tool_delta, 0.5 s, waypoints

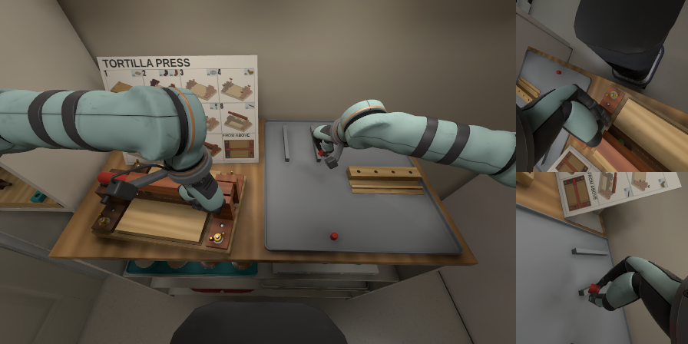R 182 422 400, 24 96 13, -50 1 86, 4, tips 13 27 104, 13 50 105, 6 38 53. L -121 350 191, -50 83 24, -79 -56 26, 0, tips 17 -37 68, 14 -41 105, 5 -37 62. Base. Camera 505, 0 79 61, 100 0 0

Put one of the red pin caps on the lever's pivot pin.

R623537443497552443496t502513496i502489496m500500500 L504451506478466538500t500500500i500500500m500500500 B500500500
